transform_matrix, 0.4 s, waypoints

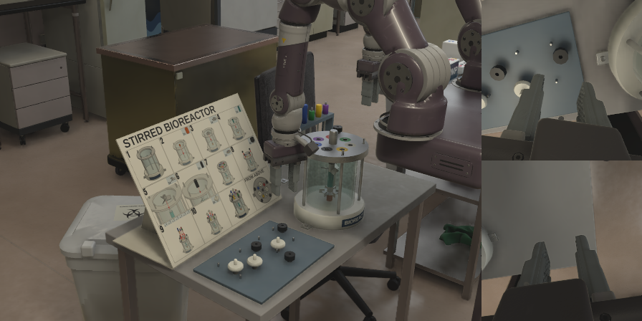R 414 -316 233, 0 0 -100, -1 -100 0, 30. L 376 152 130, 0 0 -100, -40 -92 0, 38. Base. Camera -407 1241 782, 59 -70 -40, -76 -65 0
right matrix: 1.000 -0.006 0.004 0.414 -0.006 -1.000 0.002 -0.316 0.004 -0.002 -1.000 0.233; gripper: 0.030
left matrix: 0.917 -0.399 -0.002 0.376 -0.399 -0.917 -0.001 0.152 -0.001 0.002 -1.000 0.130; gripper: 0.038
base: 0.000 0.000 0.000

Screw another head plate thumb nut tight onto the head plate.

right matrix: 1.000 -0.006 0.003 0.414 -0.006 -1.000 0.002 -0.315 0.003 -0.002 -1.000 0.233
left matrix: 0.939 -0.343 0.005 0.376 -0.343 -0.939 0.000 0.154 0.005 -0.002 -1.000 0.032
